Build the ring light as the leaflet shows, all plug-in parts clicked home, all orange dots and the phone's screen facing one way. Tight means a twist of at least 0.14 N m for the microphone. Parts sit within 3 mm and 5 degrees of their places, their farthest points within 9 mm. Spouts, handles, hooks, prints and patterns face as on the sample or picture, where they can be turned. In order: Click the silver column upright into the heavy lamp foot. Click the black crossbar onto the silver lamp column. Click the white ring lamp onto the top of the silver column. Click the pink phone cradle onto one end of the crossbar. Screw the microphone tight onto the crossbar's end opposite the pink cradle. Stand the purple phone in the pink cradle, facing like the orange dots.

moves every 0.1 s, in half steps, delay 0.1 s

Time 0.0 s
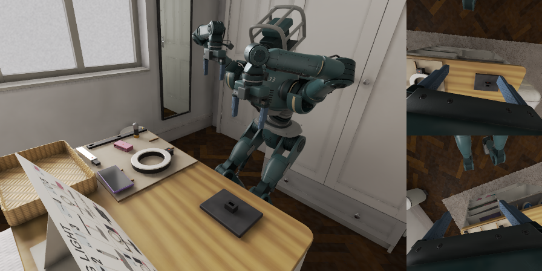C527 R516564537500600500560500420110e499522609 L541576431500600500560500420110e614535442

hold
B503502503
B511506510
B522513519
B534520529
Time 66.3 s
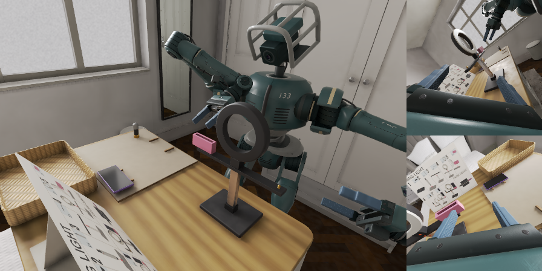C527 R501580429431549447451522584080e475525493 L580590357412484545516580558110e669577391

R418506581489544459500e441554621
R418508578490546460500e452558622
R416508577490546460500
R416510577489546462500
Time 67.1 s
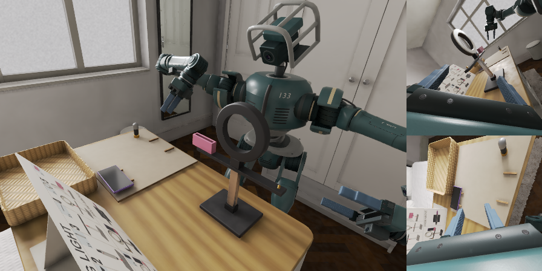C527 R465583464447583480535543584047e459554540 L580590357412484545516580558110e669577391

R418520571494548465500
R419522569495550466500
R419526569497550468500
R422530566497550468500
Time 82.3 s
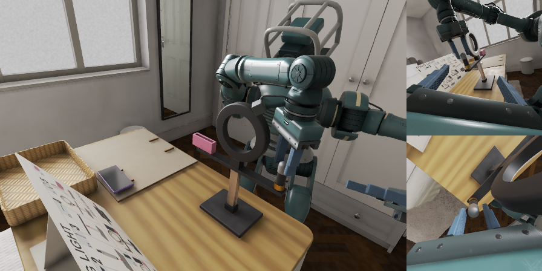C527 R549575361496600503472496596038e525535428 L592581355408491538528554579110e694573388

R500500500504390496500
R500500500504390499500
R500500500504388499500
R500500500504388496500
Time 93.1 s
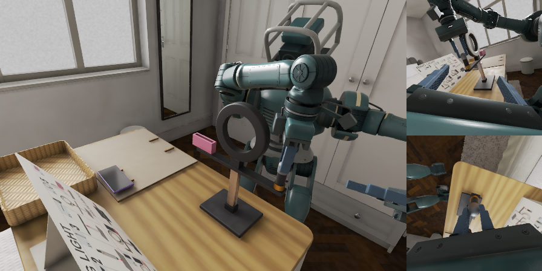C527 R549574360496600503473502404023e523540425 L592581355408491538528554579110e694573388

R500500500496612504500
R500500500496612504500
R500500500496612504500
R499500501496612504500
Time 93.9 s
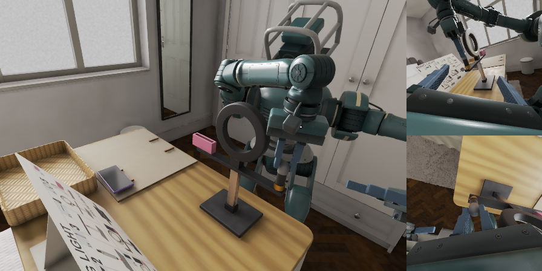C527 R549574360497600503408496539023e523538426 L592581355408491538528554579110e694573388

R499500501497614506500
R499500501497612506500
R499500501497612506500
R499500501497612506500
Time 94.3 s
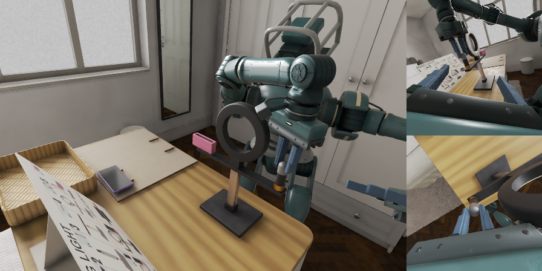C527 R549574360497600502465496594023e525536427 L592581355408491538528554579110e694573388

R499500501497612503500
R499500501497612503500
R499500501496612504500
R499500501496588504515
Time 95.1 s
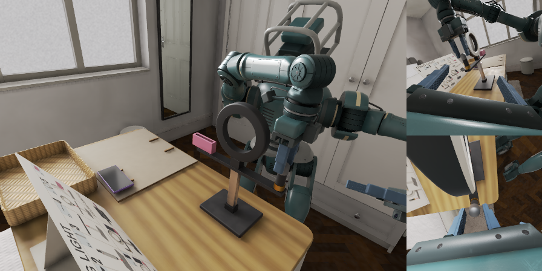C527 R549574361496600503568501573038e526533428 L592581355408491539528554579110e694573388

hold
R500500500501476499500
R501500499503434497500
R500500500504402496500
R500500500504390496500
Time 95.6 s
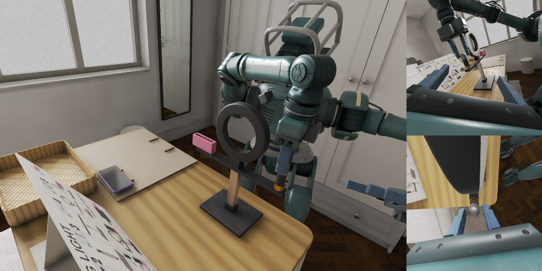C527 R549574360496600503552500586038e526534428 L592581355408491538528554579110e694573388

R500500500503388497500
R500500500503388497500
R500500500503388497500
R499500499504388496500
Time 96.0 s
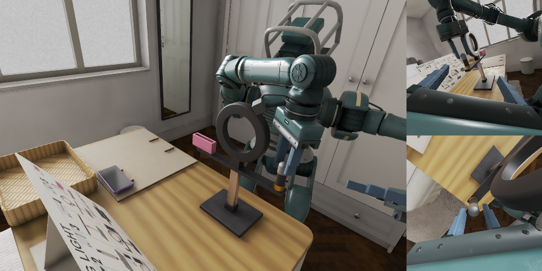C527 R549574360496600503475497597038e525536427 L592581355408491538528554579110e694573388

R500500500506388497500
R500500500503388497500
R500500500503388497500e499500501
R500500500503388497500
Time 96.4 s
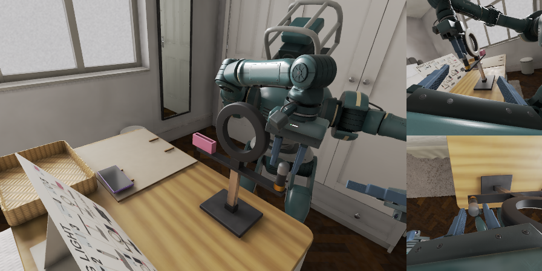C527 R549574360496600503418495557038e524538426 L592581355408491538528554579110e694573388

R501500499503388497500
R500500500504388496500
R499500501506390497500
R500500500503388497500
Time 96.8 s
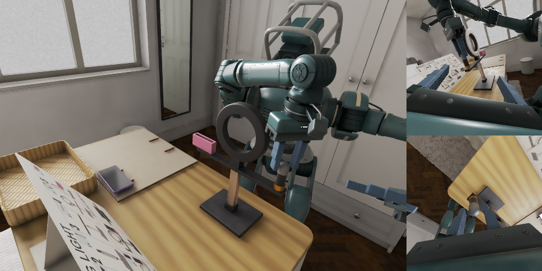C527 R549574360496600502402497481038e523539426 L592581355408491538528554579110e694573388

R500500500503388497500
R500500500504388496500
R500500500506388497500
R501500499503388497500
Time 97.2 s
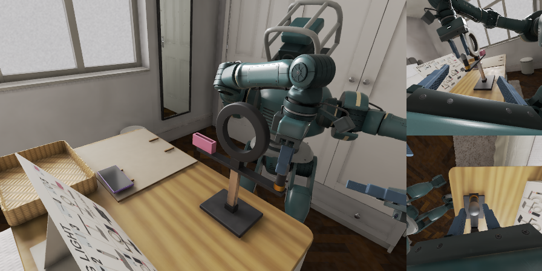C527 R549574360496600503445500416038e523540425 L592581355408491538528554579110e694573388

R500500500503388497500
R500500500503388497500
R500500500506388497500
R500500500506388497500
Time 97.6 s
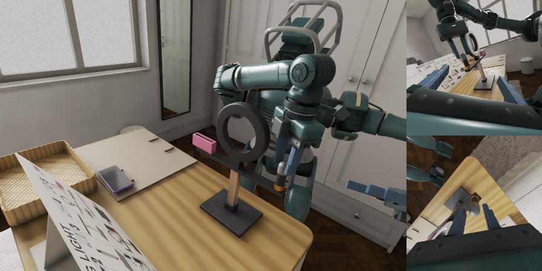C527 R549574360496600502523503403038e522542425 L592581355408491538528554579110e694573388

R500500500503412497500
R500500500501456499500
R500500500500488500500
hold
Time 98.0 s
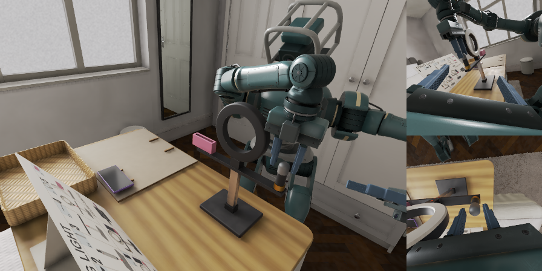C527 R549574360496600503579505439038e522543424 L592581355408491538528554579110e694573388

hold
R500500500500502500482
hold
R500500500500500500500
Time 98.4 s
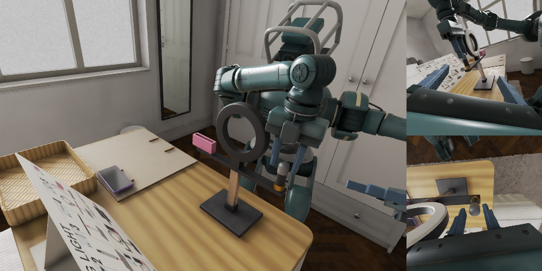C527 R549574360496600503580505440033e522543424 L592581355408491538528554579110e694573388

hold
hold
R499500501500500500496
R499500501500524500500
R500500500499566501500
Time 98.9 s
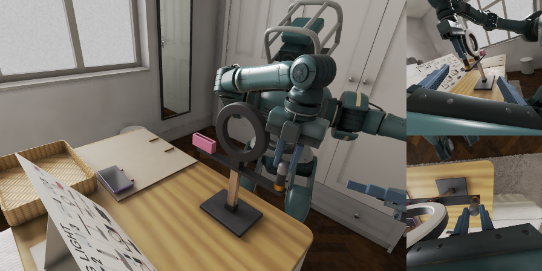C527 R549574360496600503580505440023e522543424 L592581355408491538528554579110e694573388

R500500500497600503500
R499500501496612504500
R499500501496612504500e500488506
R499500501496610504500
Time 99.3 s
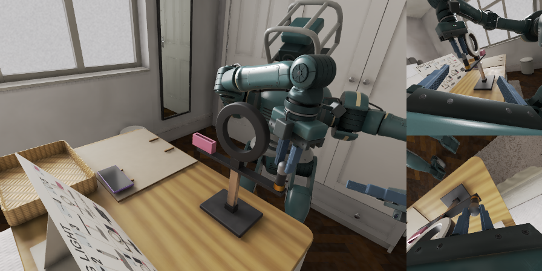C527 R549574360496600503532504405023e523542424 L592581355408491538528554579110e694573388

R499500501496612504500
R499500501496612504500
R499500501496612504500
R499500501496612504500
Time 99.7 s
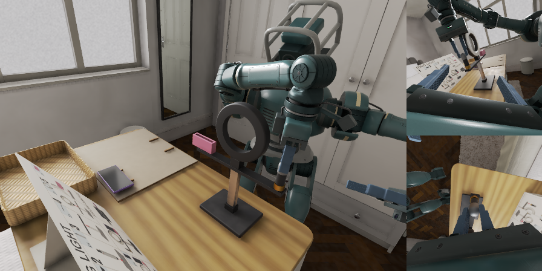C527 R549574360496600503454501411023e523540425 L592581355408491538528554579110e694573388

R499498501496612504500
R499498501496612504500
R499498501496612504500
R499498501496612504500
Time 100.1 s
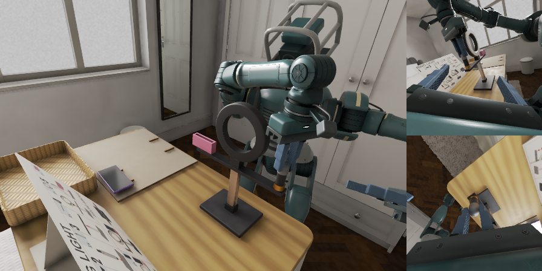C527 R549574360497600503404498471023e523539426 L592581355408491538528554579110e694573388

R499498501497612506500
R499500501497612506500
R499500501497612506500e508486506
R499500501497612506500
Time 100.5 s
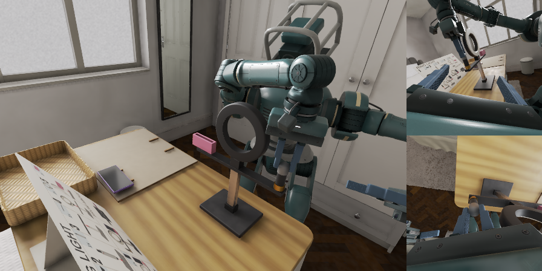C527 R549574360497600503413496549023e524538426 L592581355408491538528554579110e694573388

R499500501497612506500
R499500501497612503500
R499500501497612503500
R499500501496612504500
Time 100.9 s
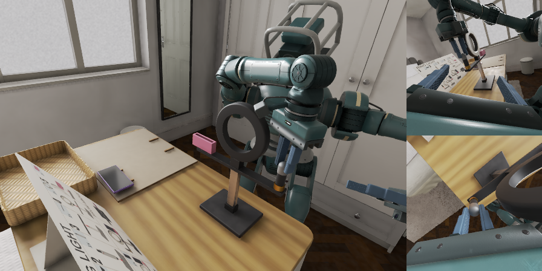C527 R549574360496600503475497597023e525535427 L592581355408491538528554579110e694573388

R500500500496612504500
R500500500496612504500
R500500500497588503515
R499500501499546501500
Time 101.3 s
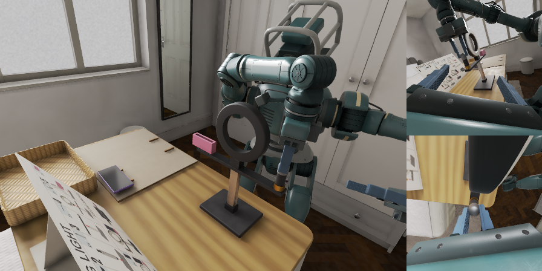C527 R549574360496600503543499590023e526534428 L592581355408491538528554579110e694573388

hold
hold
hold
hold
R500500500500476500500
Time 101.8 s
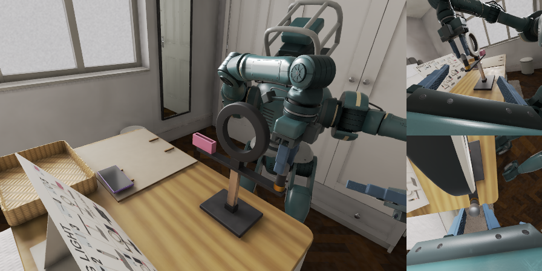C527 R549574361496600503568500573038e526534428 L592581355408491538528554579110e694573388

R500500500501432499500
R500500500503400497500
R500500500504390496500
R501500499506390497500
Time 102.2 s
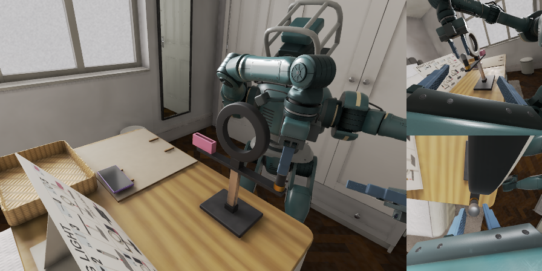C527 R549574361496600502534499594038e525534428 L592581355408491538528554579110e694573388

R501500499504388499500
R500500500503388497500
R499500501504388496500
R500500500504388496500
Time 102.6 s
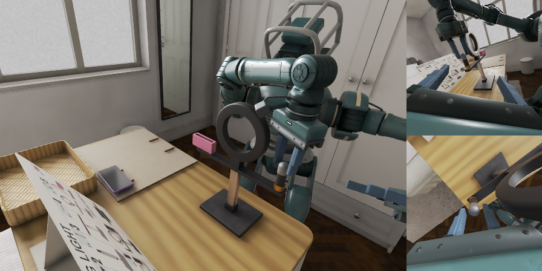C527 R549574360496600503456496590038e525536427 L592581355408491538528554579110e694573388

R501500499504388496500
R500500500503390497500e499500499
R500500500503390497500
R500498500503388497500
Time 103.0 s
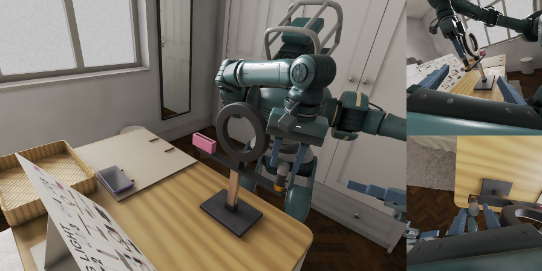C527 R549574360497600503408496540038e524538426 L592581355408491538528554579110e694573388

R500500500504388496500
R499500499504388496500
R500500500504388499500
R501500501504388499500
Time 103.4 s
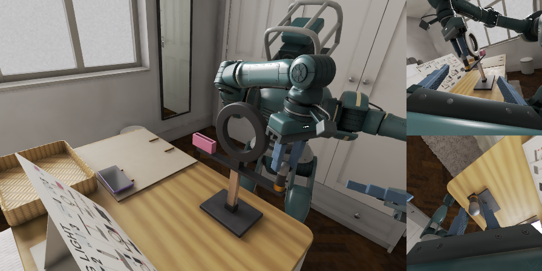C527 R549574360497600503412498453038e523539426 L592581355408491538528554579110e694573388

R500500500503388497500
R499500499504388496500
R500500500504388496500
R501500501504388496500
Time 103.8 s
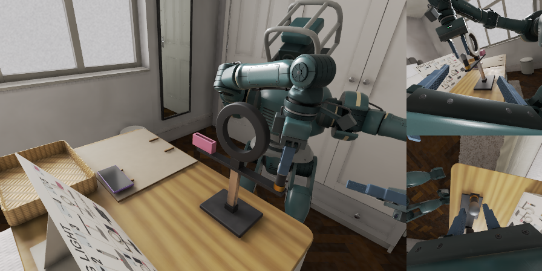C527 R549574360496600502463501407038e523541425 L592581355408491538528554579110e694573388

R500500500503388497500
R500500500504388499500
R500500500504388499500
R500500500503412497500
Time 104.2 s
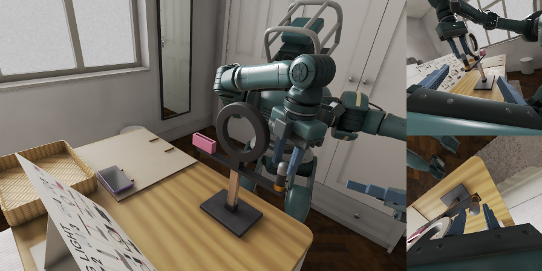C527 R549574360496600502542504409038e523542424 L592581355408491538528554579110e694573388

R499500499501454499500
R500500500
hold
hold
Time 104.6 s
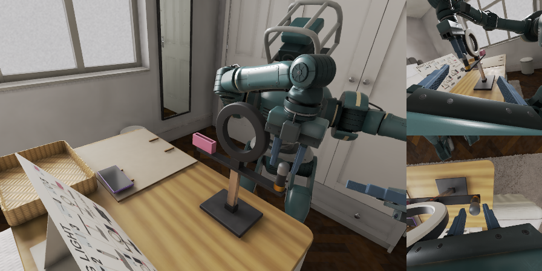C527 R549574360496600503580505441038e523543424 L592581355408491538528554579110e694573388

R500500500500502500480
hold
hold
hold
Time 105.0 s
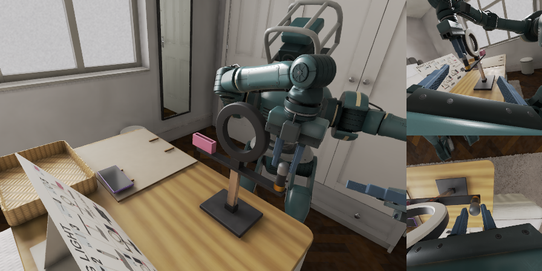C527 R549574360496600503580505440025e522543424 L592581355408491538528554579110e694573388

hold
hold
R499500501500524500495
R499500501499568501500
R499500501497602503500
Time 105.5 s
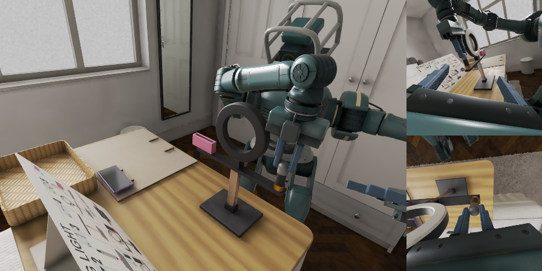C527 R549574360496600503576505436023e523543424 L592581355408491538528554579110e694573388

R500500500496614504500
R499500501496618504500e501488504
R499500501496618504500
R499500501496618504500
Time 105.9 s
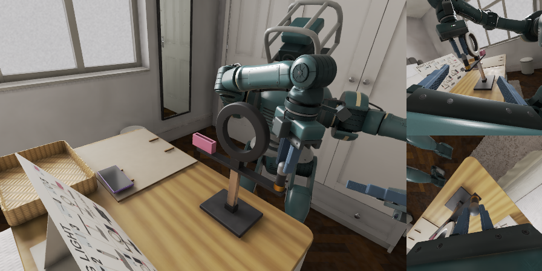C527 R549574360496600503510503401023e523541425 L592581355408491538528554579110e694573388

R499500501496616504500
R499500501496616504500
R499500501496616504500
R499500501496618504500
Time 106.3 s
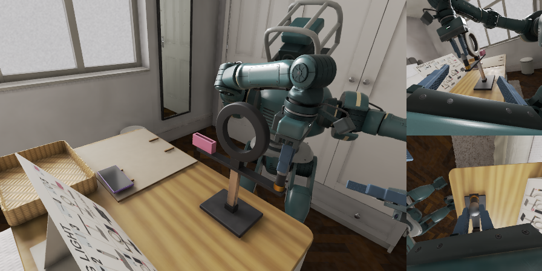C527 R549574360497600503433500426023e523540425 L592581355408491538528554579110e694573388

R500500500496618504500
R500500500497592503500
R500500500497548503500
R499500499499516501500
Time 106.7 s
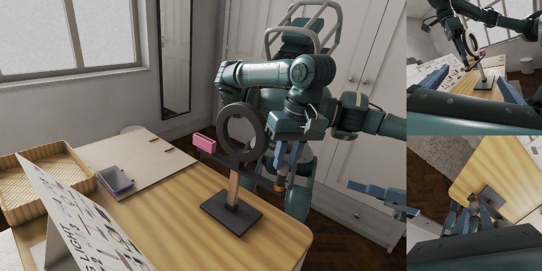C527 R549574361497600503400497493024e524539426 L592581355408491538528554579110e694573388

hold
hold
hold
R499500499500502500522
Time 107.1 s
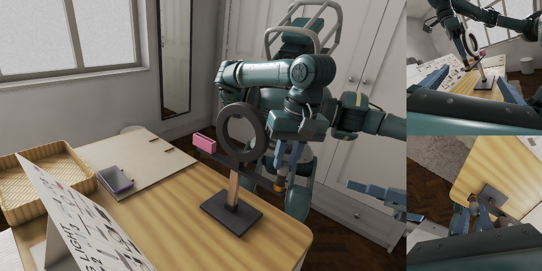C527 R549574361497600503400497500023e524539426 L592581355408491538528554579110e694573388

hold
hold
hold
R501500501
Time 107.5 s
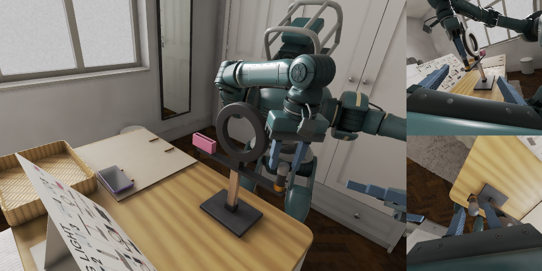C527 R549574360497600503400497500045e524539426 L592581355408491538528554579110e694573388

hold
hold
hold
R500494500
R500484500
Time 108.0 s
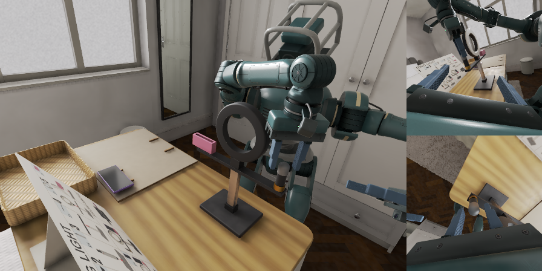C527 R549574360497600503400497500045e524539426 L592581355408491538528554579110e694573388

R503472503
R506462509
R514456520
R524452535
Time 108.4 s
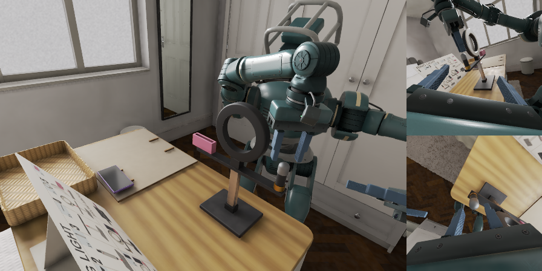C527 R550568362497600503400497501045e526537426 L592581355408491538528554579110e694573388

R532450555
R532448572499500501534e472450540
R522446585e467438555
R508448593e460438565
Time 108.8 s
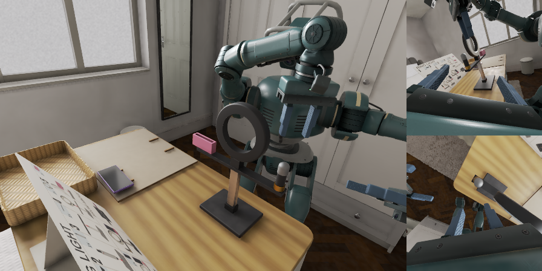C527 R556557374496600502400496500049e523529432 L592581355408491539528554579110e694573388

R488456599503500500500e452440573
R471464599e442452578
R452472593501504499500
R436480586500510497500
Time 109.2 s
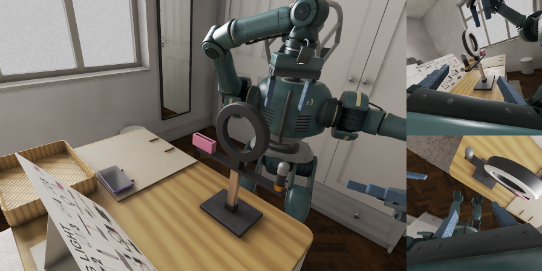C527 R554549392496600502400496500079e513517447 L592581355408491539528554579110e694573388

R428490575500524494500
R428498563500540492500
R429504551499554487500
R429506542497562486500e439512575
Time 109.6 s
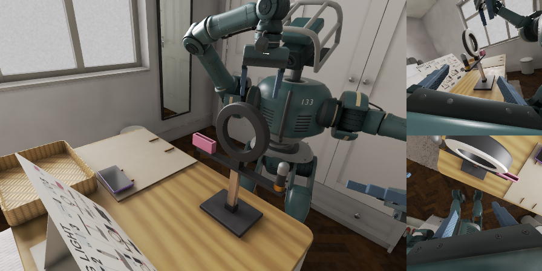C527 R539547409501600502402501522079e497516462 L592581355408491539528554579110e694573388

R429508537500564486500e447516572
R432510531500564486500e452522568
R431514527500566486500e455528565
R429514525501566484500e453536561
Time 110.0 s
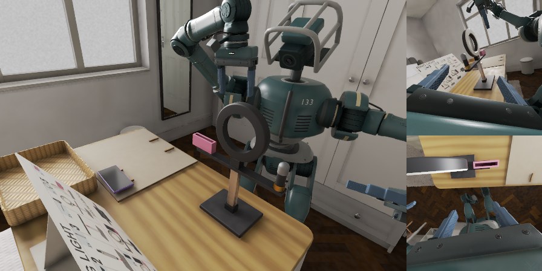C527 R526549416511599498419510558079e485520477 L592581355408491538528554579110e694573388

R428516524501566484500e455540556
R428518521501564484500
R428520518503564483500
R428520515503564483500
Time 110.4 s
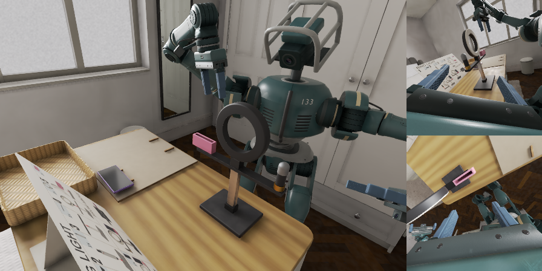C527 R510553421521597490462517591079e476528490 L592581355408491538528554579110e694573388

R426522514503564483500
R428522513504564482500
R425524510506564480500
R425526507506564480500
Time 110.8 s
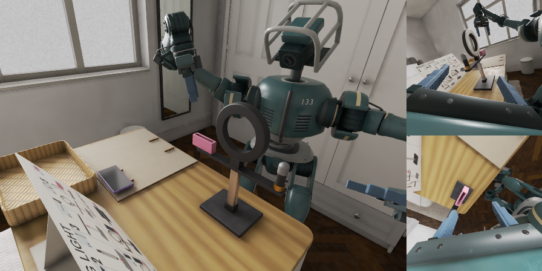C527 R496557424527595483504517598079e470537500 L592581355408491538528554579110e694573388

R426526505504564479500
R426528505504562479500
R424530505506558480500
R419534504504552482500
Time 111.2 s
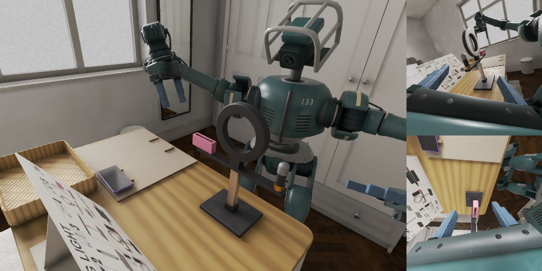C527 R479563426532590471554508584079e467547507 L592581355408491538528554579110e694573388

R415538503503540486500
R407544503503526492500
R402550501
R402554501500504500500
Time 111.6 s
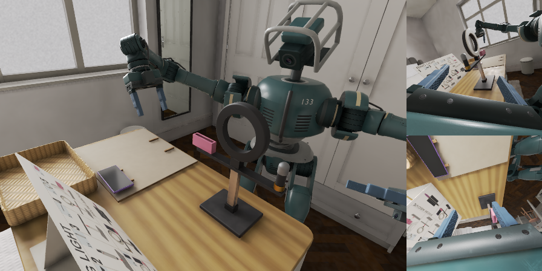C527 R460572426532588465574500567079e465554510 L592581355408491538528554579110e694573388

R404558500
R404560497
R407566494
R412570491
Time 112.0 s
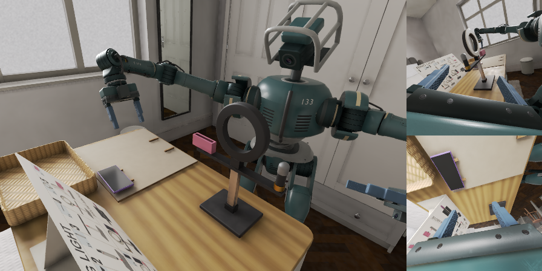C527 R443582427532588465574499567079e464556506 L592581355408491538528554579110e694573388

R418576491
R426582491
R442586493
R458582491
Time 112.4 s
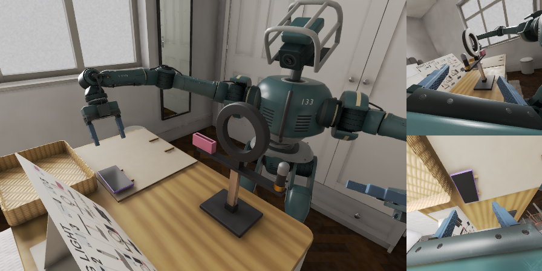C527 R424600425532588465574500567079e462557496 L592581355408491538528554579110e694573388

R475562494
R487542496
R496520499
R499508499500500500500
